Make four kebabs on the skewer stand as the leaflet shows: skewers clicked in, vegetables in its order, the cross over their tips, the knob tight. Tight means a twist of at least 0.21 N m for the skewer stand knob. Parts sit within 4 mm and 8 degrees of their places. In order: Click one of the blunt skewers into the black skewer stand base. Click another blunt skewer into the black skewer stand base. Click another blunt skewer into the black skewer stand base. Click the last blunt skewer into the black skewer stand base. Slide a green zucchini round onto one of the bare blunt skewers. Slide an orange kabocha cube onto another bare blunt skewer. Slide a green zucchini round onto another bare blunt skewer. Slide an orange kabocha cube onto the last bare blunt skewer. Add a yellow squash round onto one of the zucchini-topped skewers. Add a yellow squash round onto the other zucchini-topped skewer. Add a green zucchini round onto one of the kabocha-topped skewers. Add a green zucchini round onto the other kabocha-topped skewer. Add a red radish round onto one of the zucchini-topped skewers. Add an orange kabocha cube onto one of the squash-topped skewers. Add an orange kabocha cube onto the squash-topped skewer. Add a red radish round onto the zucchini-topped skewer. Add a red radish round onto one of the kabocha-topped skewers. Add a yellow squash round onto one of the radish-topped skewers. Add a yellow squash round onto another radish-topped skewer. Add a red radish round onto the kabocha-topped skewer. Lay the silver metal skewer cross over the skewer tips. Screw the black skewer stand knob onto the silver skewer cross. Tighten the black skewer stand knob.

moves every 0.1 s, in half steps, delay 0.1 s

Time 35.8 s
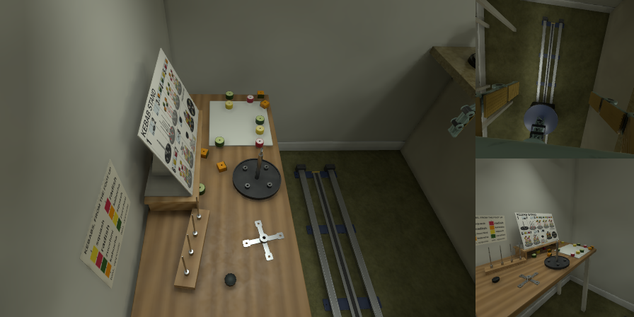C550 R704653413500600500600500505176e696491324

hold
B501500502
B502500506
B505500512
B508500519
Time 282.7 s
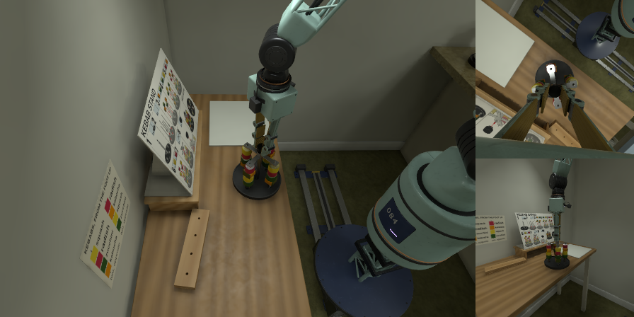C550 R529669406500600500553500415031e593487391

R498502500500582500500
R498502498500556500500
R498502498500522500500
R498500500500504500500
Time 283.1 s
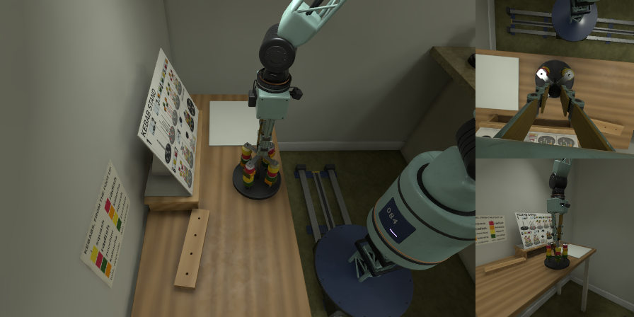C550 R529669406500600500499500400031e593487391

hold
R498500500500500500512
hold
hold
hold
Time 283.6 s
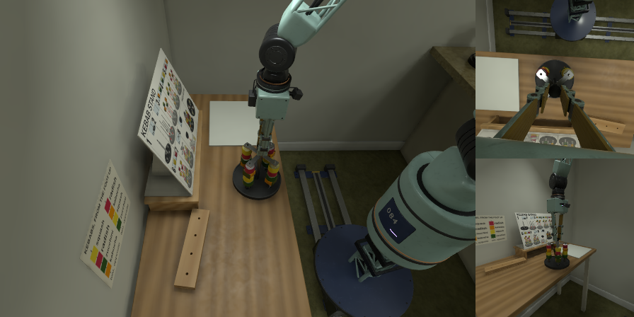C550 R529669406500600500498500400031e593487391

R500500500500498500500
hold
R500500500500498500500
R500500500500472500500
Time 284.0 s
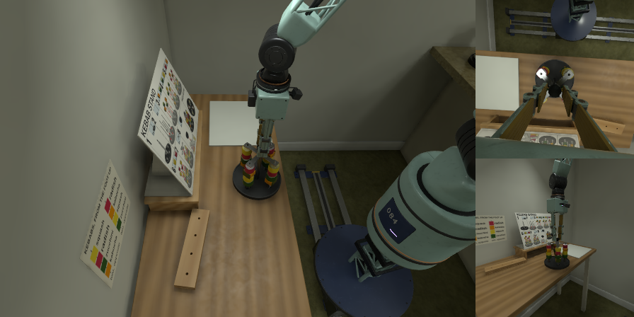C550 R529669406500600500499500400043e593487391

R500500500500438500500
R500500500500420500500
R500500500500416500500
R500500500500416500500
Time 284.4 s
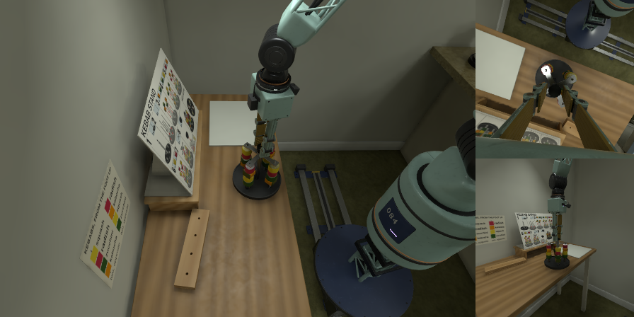C550 R529669406500600500536500407043e593487391

R500500500500416500500
R500500500500416500500
R500500500500416500500
R500500500500416500500
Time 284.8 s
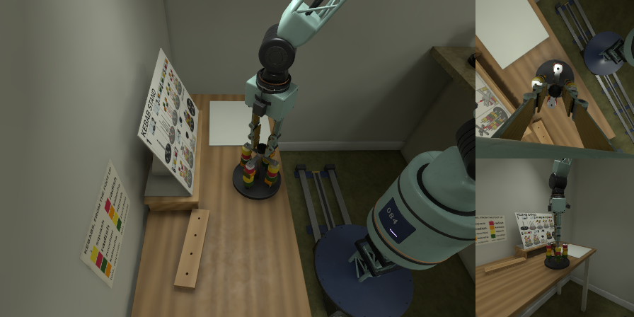C550 R529669406500600500579500439043e593487391

R500500500500416500500
R500500500500416500500
R500500500500416500500
R500500500500418500500
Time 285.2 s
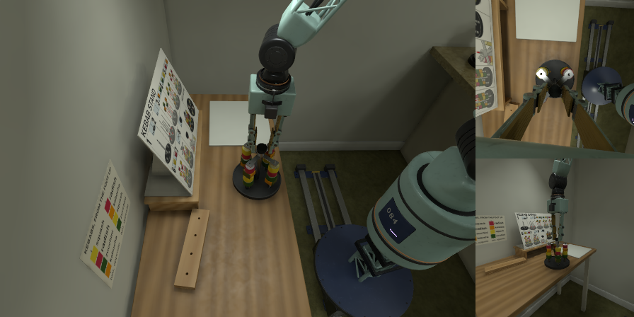C550 R529669406500600500600500498043e593487391

R500500500500418500500
R500500500500418500500
R502500500500420500500
R500500500500420500500
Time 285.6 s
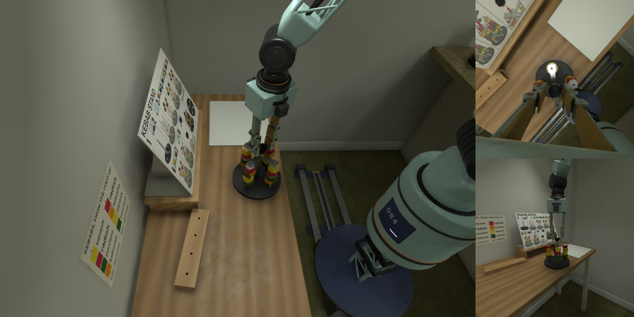C550 R529669406500600500578500562043e593487391

R500500500500420500500
R500500500500420500500
R500500500500420500500
R500500500500420500500
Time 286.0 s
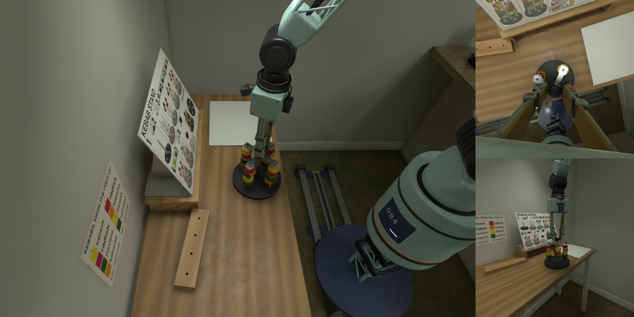C550 R529669406500600500529500596043e593487391

R500500500500420500500
R500500500500420500500
R500500500500420500500
R500500500500420500500
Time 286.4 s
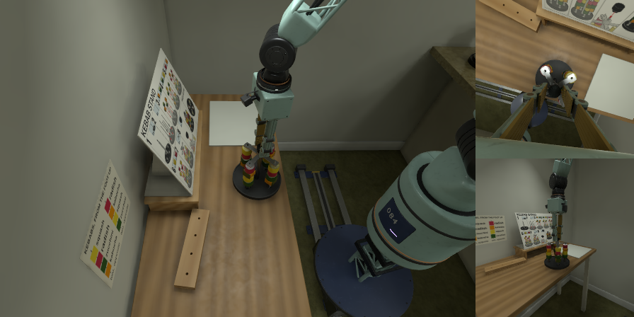C550 R529669406500600500470500596043e593487391

R500500500500420500500
R500500500500418500500
R500500500500420500500
R500498500500420500500
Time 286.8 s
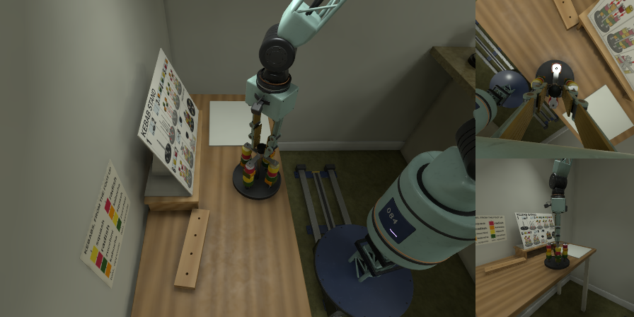C550 R529669406500600500421500562043e593487391

R500500500500420500500
R500500500500418500500
R500500500500420500500
R500500500500420502500
